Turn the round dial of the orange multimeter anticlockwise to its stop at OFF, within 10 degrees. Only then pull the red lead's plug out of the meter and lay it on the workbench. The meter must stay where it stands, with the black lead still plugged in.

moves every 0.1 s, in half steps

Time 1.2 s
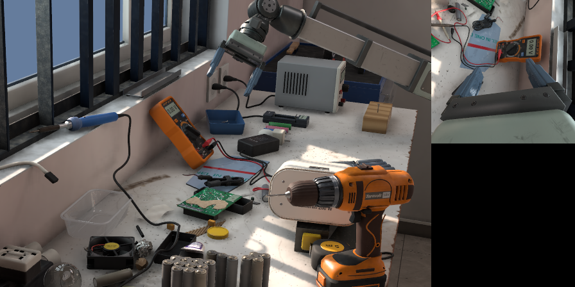C518 R511600686464575445410457500094e555566723

hold
R499500493507494507500
R494502484520486519460
R492504473532478530460
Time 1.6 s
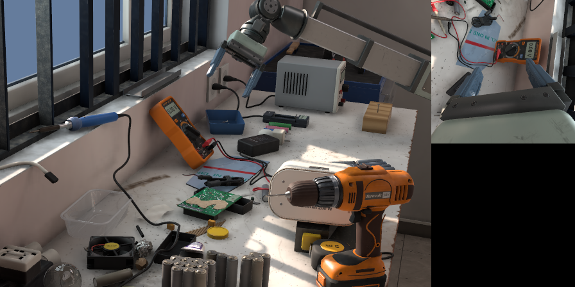C518 R511601685462576447413452493094e556566720

R492504467541472536460
R493506466545466538500
R493508466548466538460
R495512464551466535460
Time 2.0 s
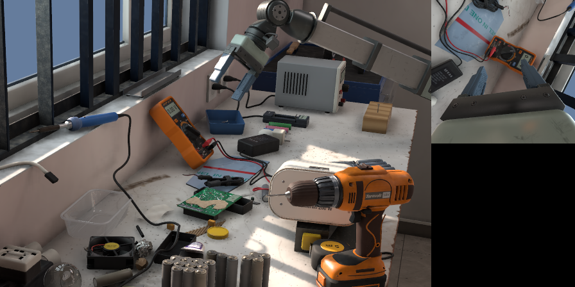C518 R509602678452579462433439458074e560565707

R496512463552466531460
R495514464555466528460
R493514466557466527466
R493516468555466523500
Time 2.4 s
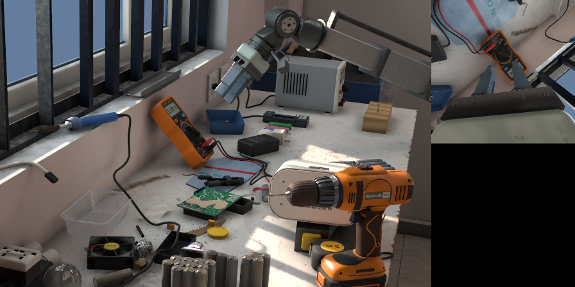C518 R508605670441579482463454419035e563568692

R492518467558464520500
R490522471559466517500
R487524471562468515500
R483526478562468512500
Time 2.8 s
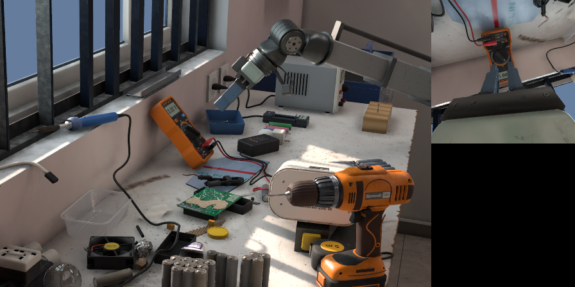C518 R506610664434575500489490401022e565573677

R478528485562470509500
R476530492562470506500
R475528499558472502500
R477524502548478500500
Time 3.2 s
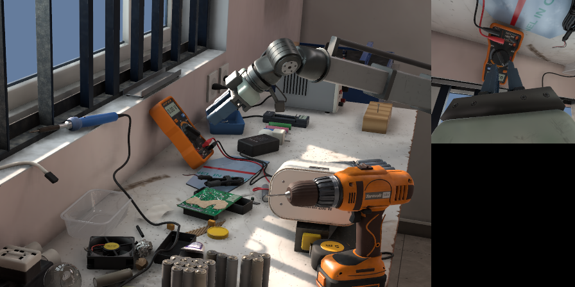C518 R501616662430570517509532406022e562581666

R481516506534486499500
R488512505521492500500
hold
hold
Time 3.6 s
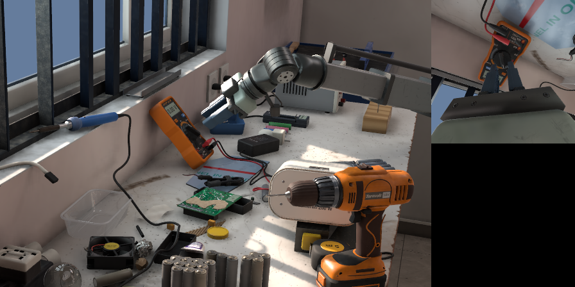C518 R499617663429567522514544411022e560585663

hold
hold
R490508504
R480518507
R475522509
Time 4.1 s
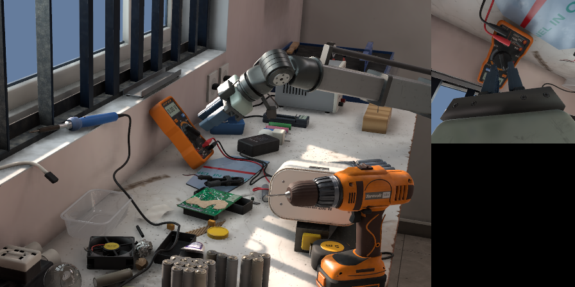C518 R496620664429567522514544411022e559586663

R477522507
R478522506
R481518506
R487512504
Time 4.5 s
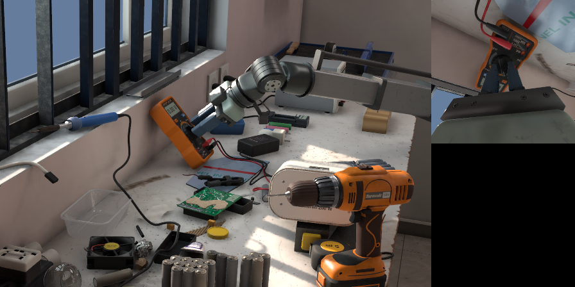C518 R492623665429567522514544411022e554590665

R491508502
hold
hold
R500500500500500500495
hold
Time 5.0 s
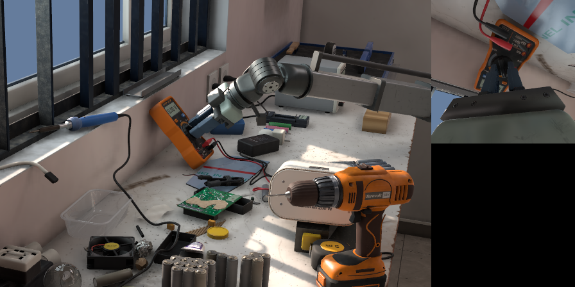C518 R491624666429567522514544411022e553591665

R499500501500500500495
R500500500500500500495
R500500500
R500500500500500500496
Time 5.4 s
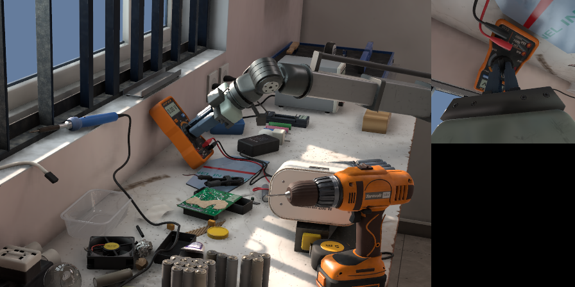C518 R491624665429567522514544411013e553591665

hold
R500500500500500500497
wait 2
R500500500501498499500
R500500500510490499500
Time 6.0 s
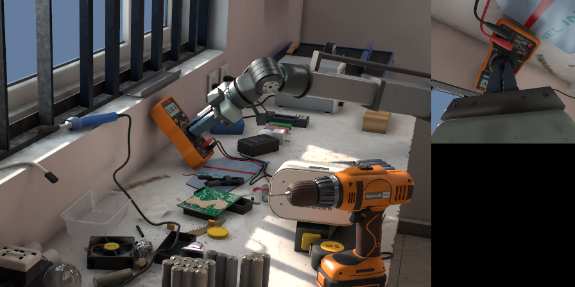C518 R491624666429567522515544412010e553590665

R500500500523480498500
R499500501539464492500
R497500500552452486500
R499500501562442482500
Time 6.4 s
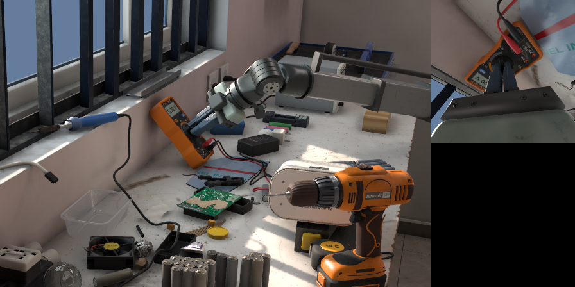C518 R491624666429567522540565435010e554591665

R499500501569436481500
R499500501573434480500
R499500501573434480500
R499498501575432479500
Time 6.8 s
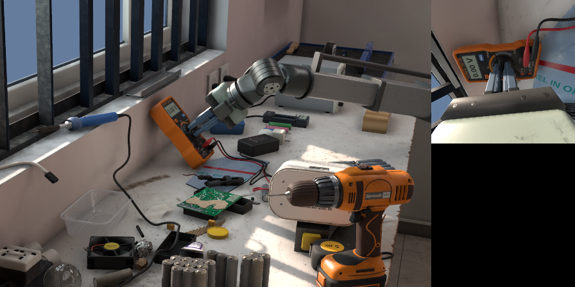C518 R491625665428567521568573498010e554591665

R497498503573434480500
R497498503562446485500
R496498501546460488500
R496498501524480494500
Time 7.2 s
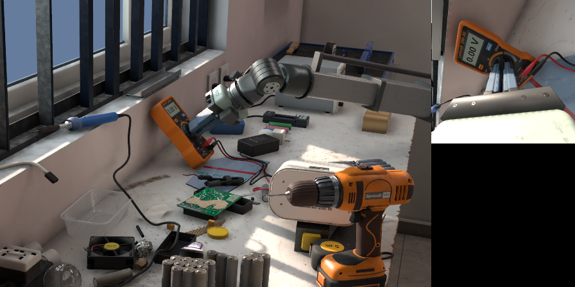C518 R491625666429567521567557547010e554591665

hold
R496498501503500503500
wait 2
R496498501501502501510
hold
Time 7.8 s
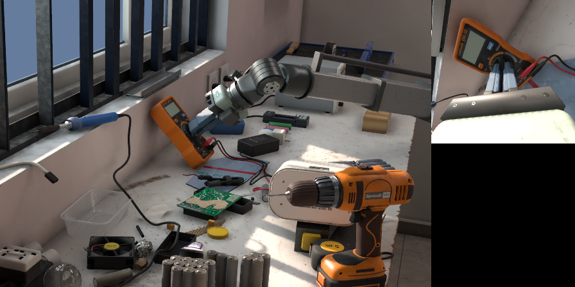C518 R491625666429567521567555550010e554591665

hold
hold
hold
R509494498
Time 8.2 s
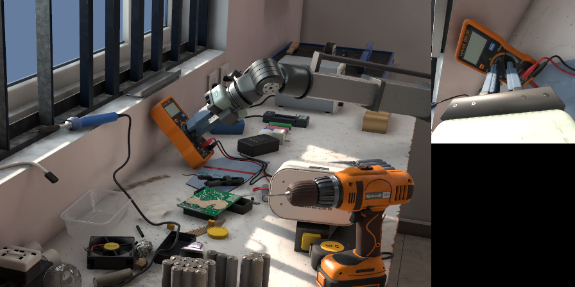C518 R491624666429566522567556549020e554591665

R516486497499502501497
R522486494490510504500
R520490493480518505500
R520498493474522507500
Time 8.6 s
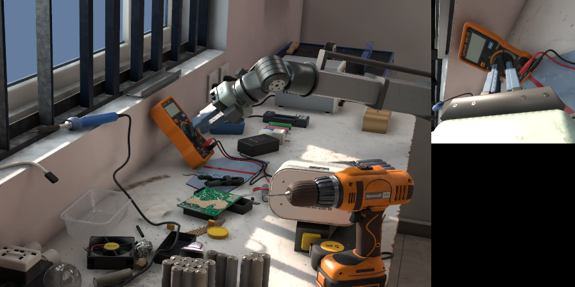C518 R494622665429566522569560541017e557589664

R522504494474524507500
R520510495474522507500
R519512494474522507500
R517514495474524507500
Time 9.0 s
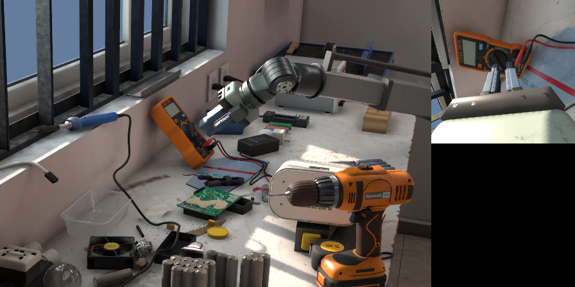C518 R498623664429567521570568521017e561590664

R516516494476524506500
R513518496476524506500
R513518496476522506500
R510518499476522506500
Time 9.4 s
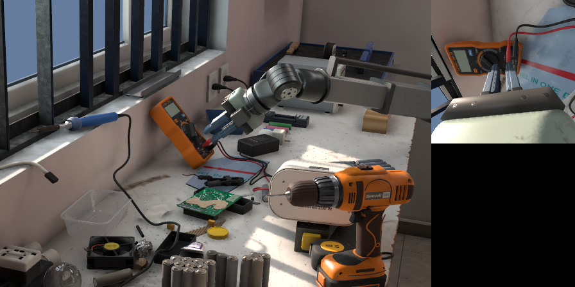C518 R502627663429567522567573493017e563593663

R507518499480518505500
R501514499489510502500
hold
hold
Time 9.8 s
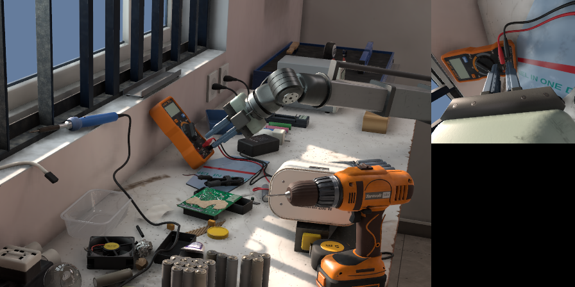C518 R502630662430568521565574480017e564595663

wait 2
R491508502
R484516506499502499500
R480520507
R481516506
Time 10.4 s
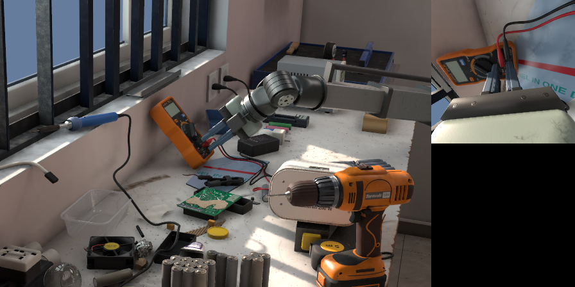C518 R500632663430568522565573479017e561597663

R484514503
R488512505
R493510504
R494506503
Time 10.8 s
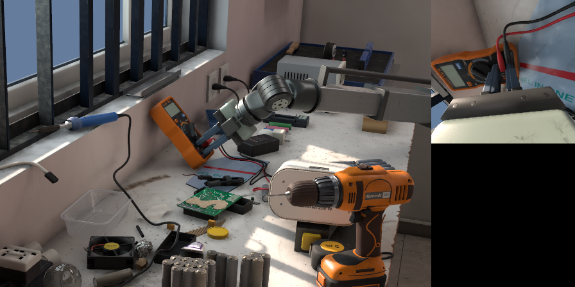C518 R497635664430568522565573479017e559599664

hold
R497502500500500500483
hold
hold
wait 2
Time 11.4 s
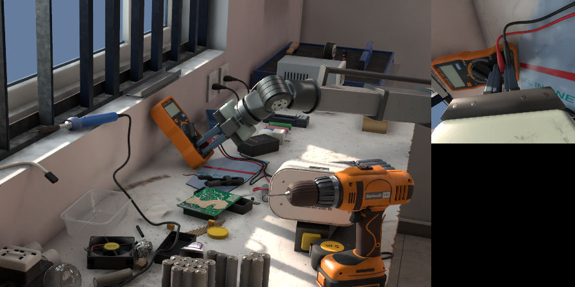C518 R497635664430568522565573479010e559599664

hold
hold
R494502500501498504500
R491502502502498509500
R489502502504500510500
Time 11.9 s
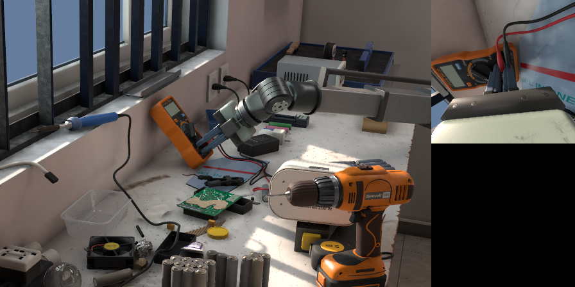C518 R497635664428566522563575480010e559601664

R489502502504500510500
R489502502505500512500
R490502504505500512500
R490502504504500510500
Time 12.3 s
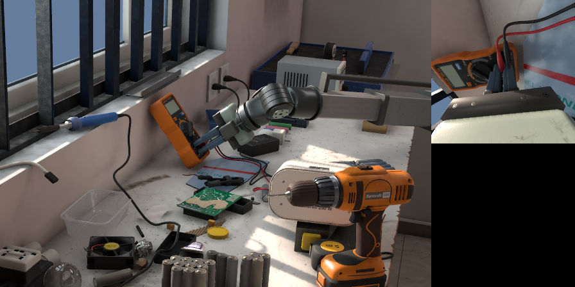C518 R495635665424560524557580482010e560604664

R490502504502498509500
R491502502499496499500
R496500501491492487500
R499500501486488478500
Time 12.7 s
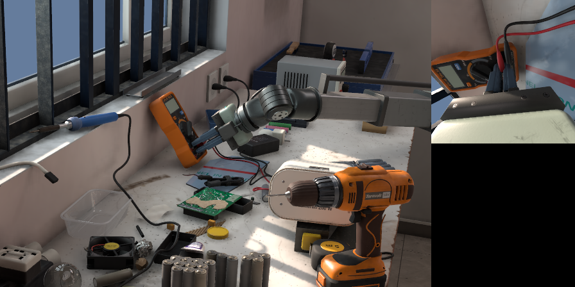C518 R494635665423561521558580482010e559603665

R501498501484484476500
R504496502487482485500
R508494500488482495500
R511492498489484502500
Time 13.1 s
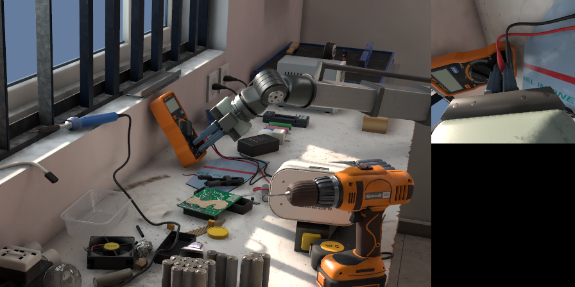C518 R495634665429570506568571482010e558598673

R510492496490484504500
R507494499
R503496500496494501500
hold
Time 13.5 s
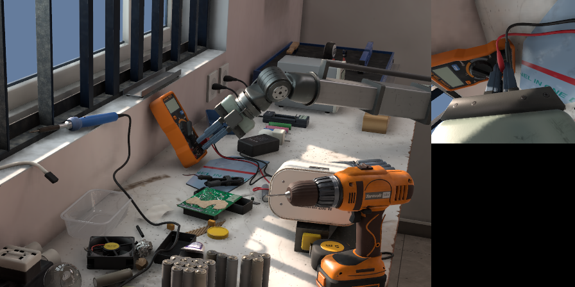C518 R496633665427569497568571484010e560598677

hold
hold
R506492500496492501500
R510482505489486499500
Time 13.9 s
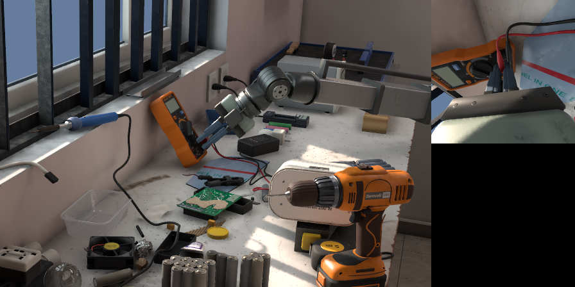C518 R496633665427568494568571484010e560597679

R510478520485494492500
R507482534484510482500
R503490548483520475500
R500496554482524474500
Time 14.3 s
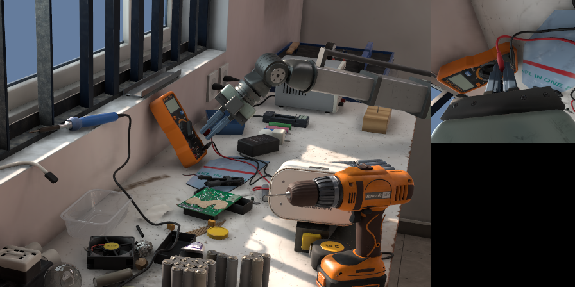C518 R498629671434574488574562474010e559591687

R495504558482524474500
R494510556483524472500
R493516555486526472500
R493522552486528472500
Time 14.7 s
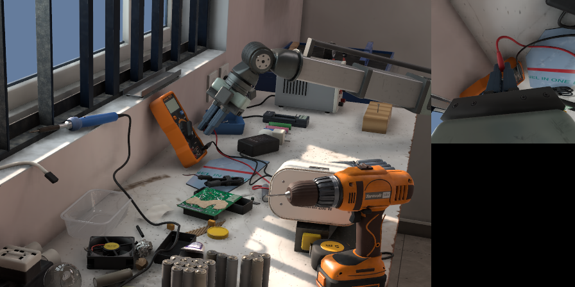C518 R497631682447584489578543454010e551588697

R493532546487528474500
R495540537487526474500
R497548524489526475500
R501548513491524478500
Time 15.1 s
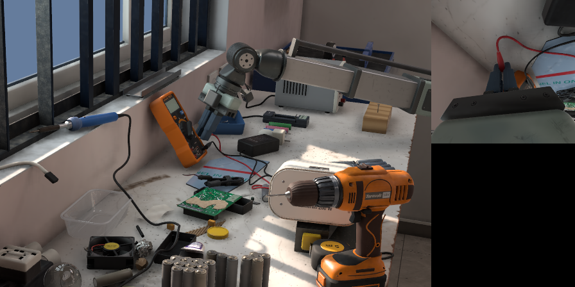C518 R496638690461592490573524436010e542591703

R501538504495516486500
R501526501499508493500
R500514500
R501506499500500500500
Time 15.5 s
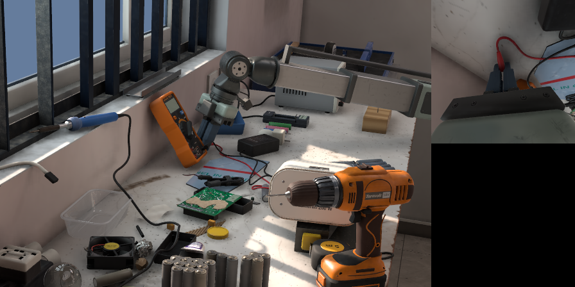C518 R496644690467594491570518430010e539595703

hold
R500500500
R499500499500500500517
hold
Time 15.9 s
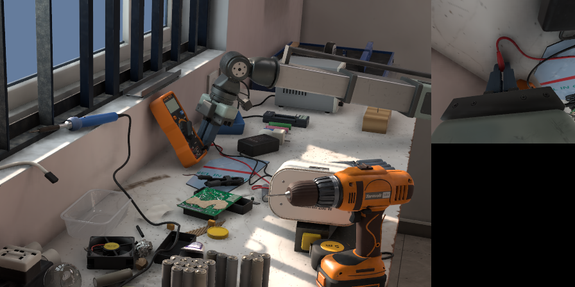C518 R496644690467594490570518430010e539595703

R500500500
hold
hold
hold
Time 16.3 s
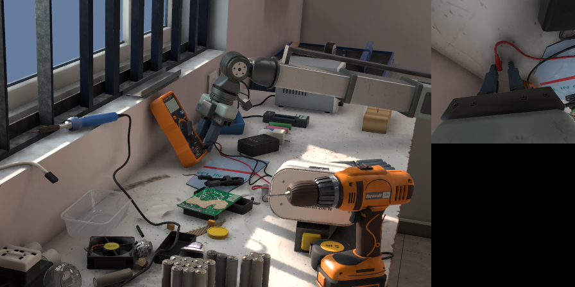C518 R496644690467594490570518430026e539595703

hold
hold
R501496501
R508474503
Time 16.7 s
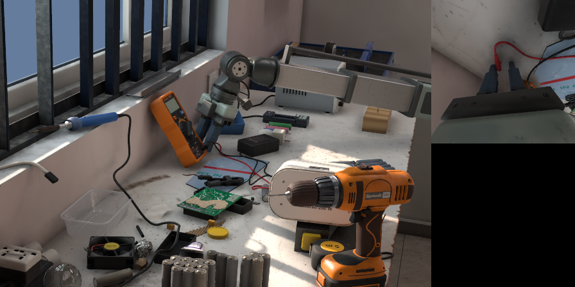C518 R497644691467594490570518430027e539595703

R519448507500500500540
R528424510500500500540
R533412513500500500540
R537406515500500500540
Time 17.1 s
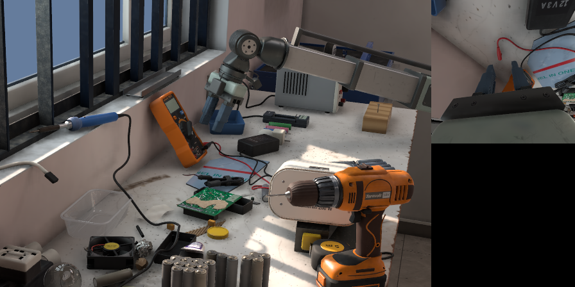C518 R502628693467594490570518430042e544583705

R536408516500500500533
R529424514
R523442511
R514468506
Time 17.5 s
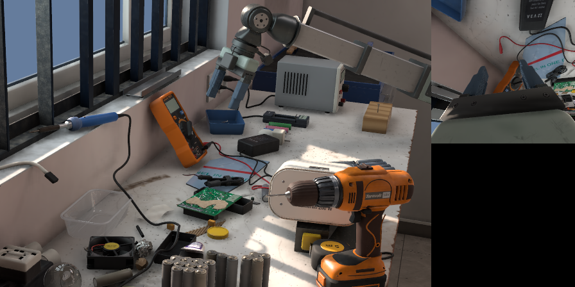C518 R508614695467594490570518431070e550569707

hold
hold
hold
hold
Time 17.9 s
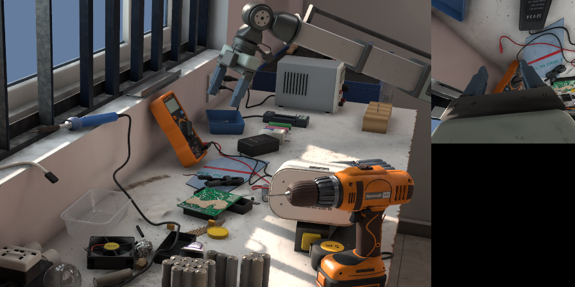C518 R508613695467594490570518431070e550567708

hold
R500500500
hold
hold
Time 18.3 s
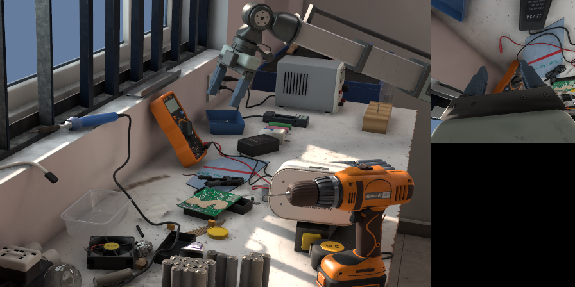C518 R508613695467594490570518430070e550567708

done
